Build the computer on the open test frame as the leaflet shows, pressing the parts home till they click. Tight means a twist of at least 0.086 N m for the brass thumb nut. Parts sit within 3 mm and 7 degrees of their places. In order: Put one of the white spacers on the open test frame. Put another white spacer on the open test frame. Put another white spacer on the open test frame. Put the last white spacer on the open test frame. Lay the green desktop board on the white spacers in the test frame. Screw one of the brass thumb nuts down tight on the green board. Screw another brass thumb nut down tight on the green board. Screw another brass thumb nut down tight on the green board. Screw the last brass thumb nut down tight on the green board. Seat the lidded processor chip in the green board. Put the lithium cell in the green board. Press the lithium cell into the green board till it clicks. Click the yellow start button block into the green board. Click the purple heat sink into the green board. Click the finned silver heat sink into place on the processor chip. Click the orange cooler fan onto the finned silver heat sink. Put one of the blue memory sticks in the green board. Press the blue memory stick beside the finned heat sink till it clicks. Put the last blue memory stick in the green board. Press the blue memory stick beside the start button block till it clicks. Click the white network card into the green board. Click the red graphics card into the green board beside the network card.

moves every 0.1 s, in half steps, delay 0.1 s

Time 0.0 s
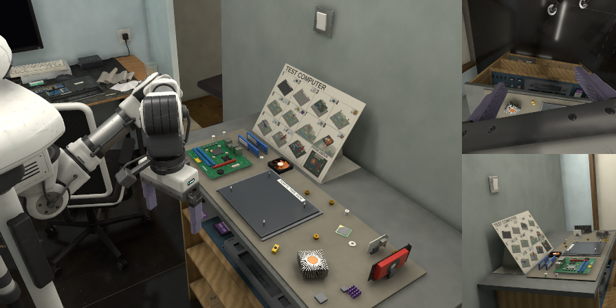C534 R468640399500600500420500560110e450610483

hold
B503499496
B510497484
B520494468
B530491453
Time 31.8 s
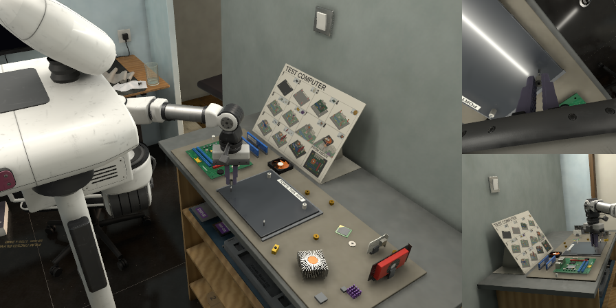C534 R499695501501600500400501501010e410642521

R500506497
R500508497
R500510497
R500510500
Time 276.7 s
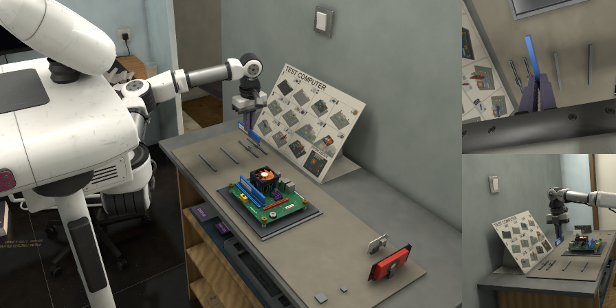C534 R514674547500600501414501449005e429631523

R494494372
R494498372
R494504372
R493508374e497500500
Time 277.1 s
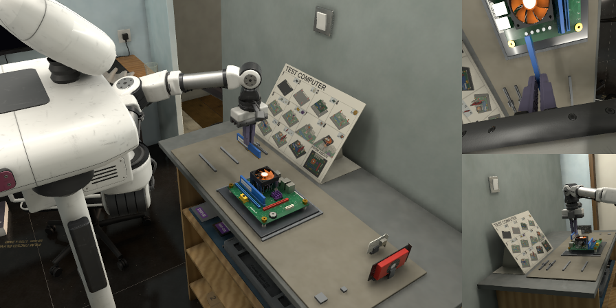C534 R513673521500600501414501449005e423628522

R492518376497502500500
R494530380
R495550401
R497564428
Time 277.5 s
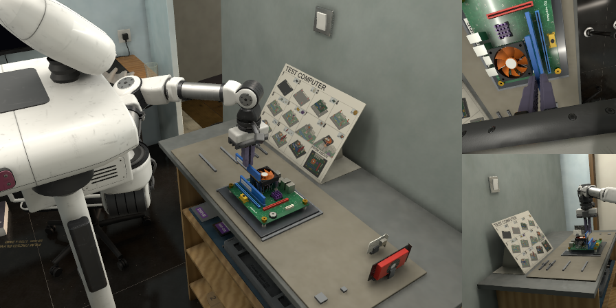C534 R511677496500600501413500450005e424627522

R500562460
R501546486
R498524499
R500508500
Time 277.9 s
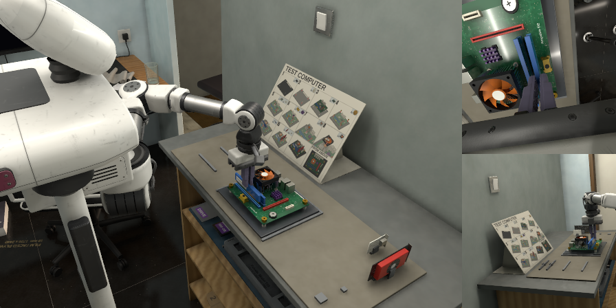C534 R511688489500600500414500450005e427631523

hold
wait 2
R500502500499500502500
R502504501496500505500
R502506501495500506500
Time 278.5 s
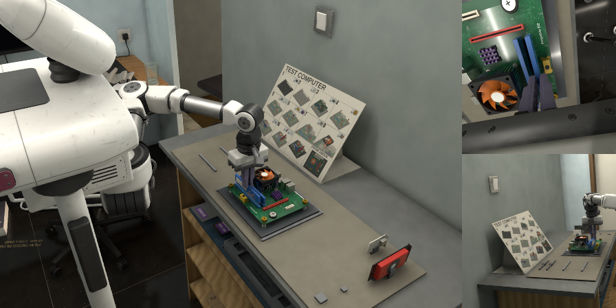C534 R511689489499600500414499450005e427632523

R502506501496500505500
R500508500
R500510500
R500510500
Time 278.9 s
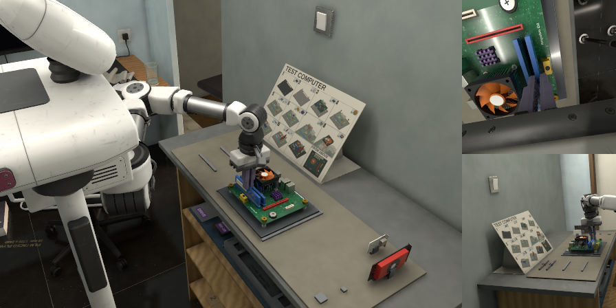C534 R511690489496600497414495450005e429633523

R500510500
R500500500
hold
hold
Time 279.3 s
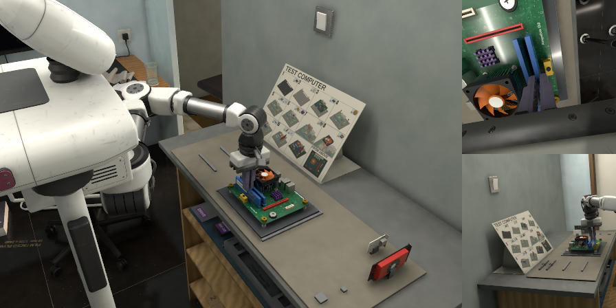C534 R511691489497600497414496450005e428633524

hold
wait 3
R498498499
R498496499
R498496499499498502500
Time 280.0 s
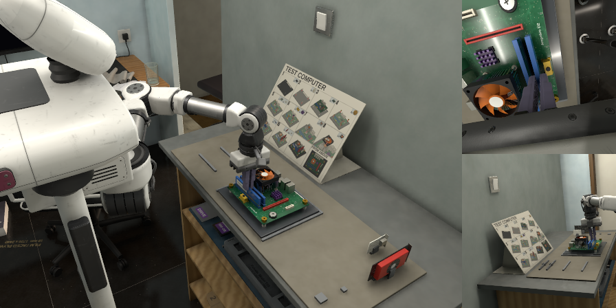C534 R511691489496600497414495450005e429633523

hold
R500504500499500502500
R500506500
R500508500
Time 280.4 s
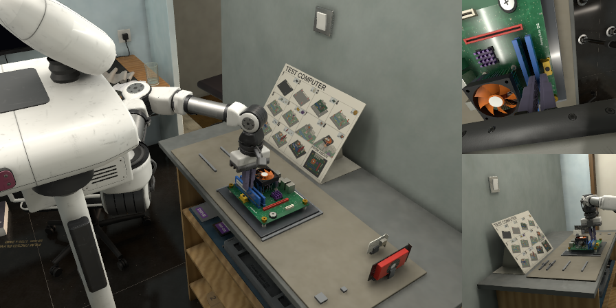C534 R511691489495600497414494450005e429633523

R500510500
R500500500500500500500
hold
hold
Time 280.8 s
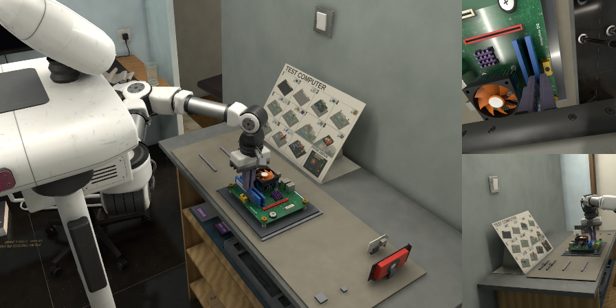C534 R511691489495600497414494450005e429633523

hold
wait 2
R499500502498500499500
R499498502
hold
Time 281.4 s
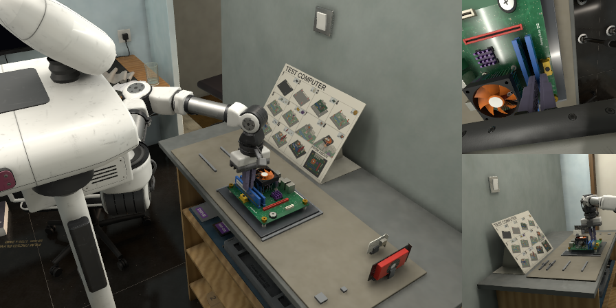C534 R511691489495600497414494450005e429633523

R500498500502500494500
R500498500506500489500
R500502500506500492500
R500506500502500497500
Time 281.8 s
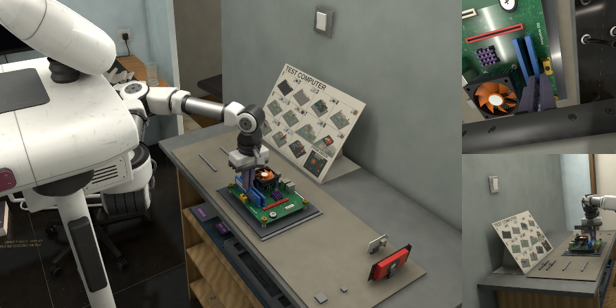C534 R511690489499600498414498450005e427633523

R500510500
R500508500
hold
hold
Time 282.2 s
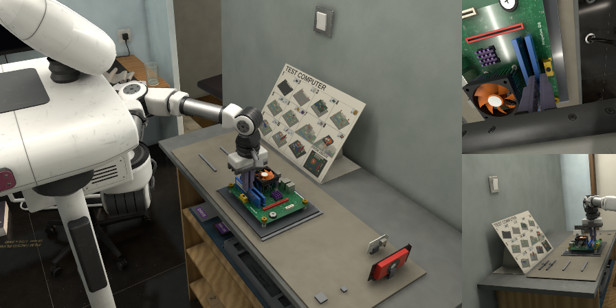C534 R511692489501600499414501449005e426634523

R498502499500500500510
R498502499500500500504
hold
R498498499
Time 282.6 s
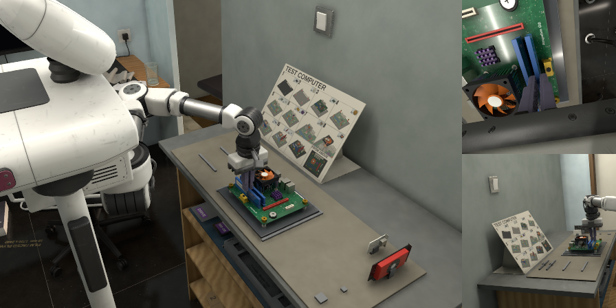C534 R510692489500600499414500449011e426634523

R502494501
R500490500
R500490500
R500494503502500501500
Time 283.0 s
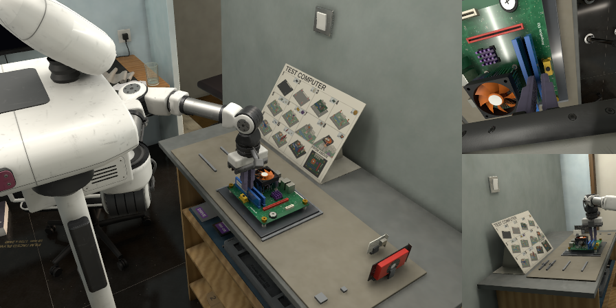C534 R511691489501600499414500449009e426633523

R502498504
hold
hold
R500500500500500500491
hold
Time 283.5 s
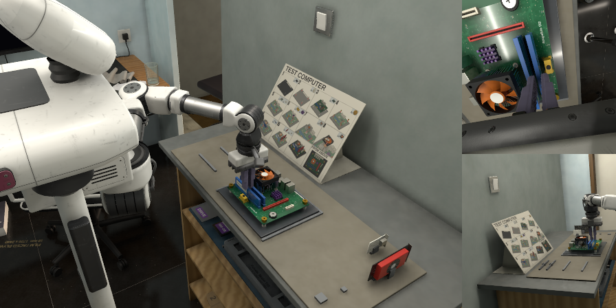C534 R511690489500600500414500449009e427633523

hold
hold
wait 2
R500502500
R500506500
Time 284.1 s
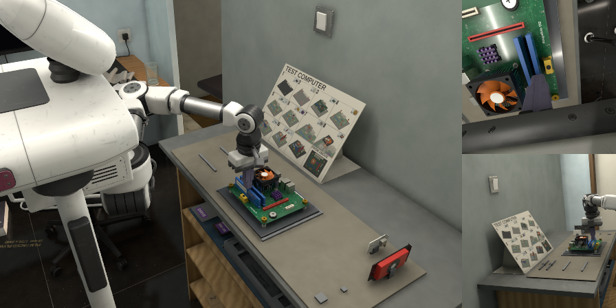C534 R511690489500600500414500449000e427633523

R500510500
R500512500
R500514500
R500518500
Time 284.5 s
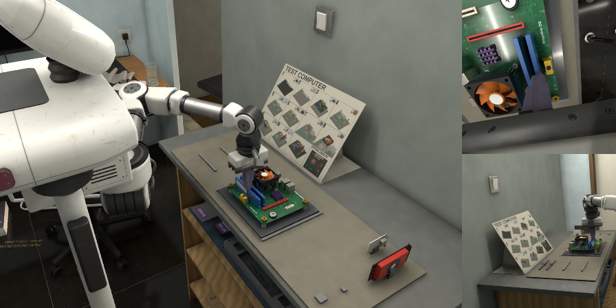C534 R511691489500600500414500449000e427633523

R500524500
R500528500
R500532500
R500536500
R502502501500500500500
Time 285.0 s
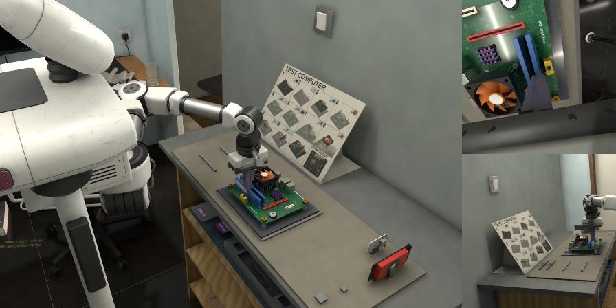C534 R511691489501600500414501449000e427633523

R500502500499500502500
hold
hold
hold
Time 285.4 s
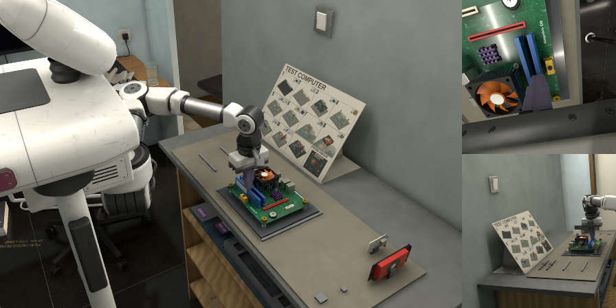C534 R511691489501600500414500449000e427633523

hold
R498482499
R504462495500498500500
R528450483502486501500
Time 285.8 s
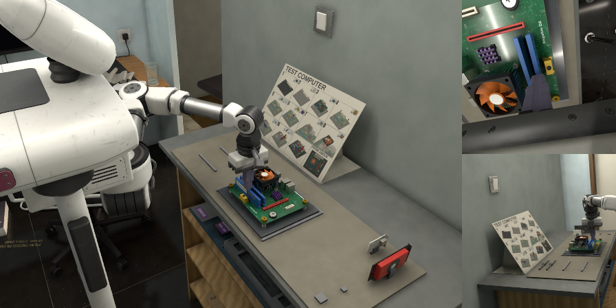C534 R511690489500600500414500449000e426633523

R555452467502472501514
R583464450500456500500
R598480441500446500500
R606490437500442500500
